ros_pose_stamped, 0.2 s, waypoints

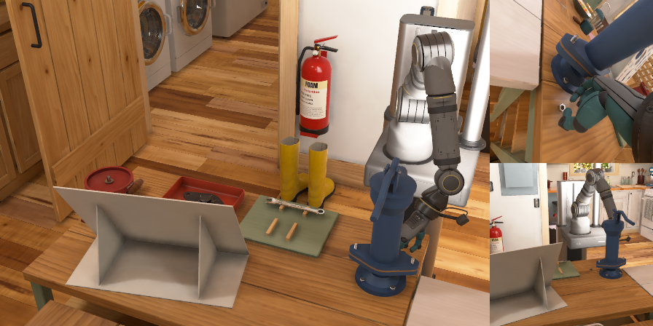R 412 76 19, -4 -3 -100, 77 -64 -2, 8, tips 14 24 89, 15 52 90, 5 37 61. Base. Camera 1646 207 1035, -77 -36 -53, -41 91 -2
pose: {position: {x: 0.4121, y: 0.0763, z: 0.0193}, orientation: {x: 0.906, y: 0.423, z: -0.026, w: 0.004}}
gripper: {position: 0.0076}
thumb: {thumb_x: 0.0145, thumb_y: 0.0240, thumb_z: 0.0893}
index: {index_x: 0.0153, index_y: 0.0519, index_z: 0.0897}
middle: {middle_x: 0.0050, middle_y: 0.0366, middle_z: 0.0613}
base: {forward: 0.0000, left: 0.0000, turn_left: 0.000}

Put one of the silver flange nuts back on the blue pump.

pose: {position: {x: 0.4118, y: 0.0766, z: 0.0197}, orientation: {x: 0.906, y: 0.423, z: -0.026, w: 0.004}}
gripper: {position: 0.0120}
thumb: {thumb_x: 0.0142, thumb_y: 0.0221, thumb_z: 0.0907}
index: {index_x: 0.0145, index_y: 0.0565, index_z: 0.0916}
middle: {middle_x: 0.0055, middle_y: 0.0366, middle_z: 0.0625}
base: {forward: 0.0000, left: -0.0001, turn_left: 0.000}
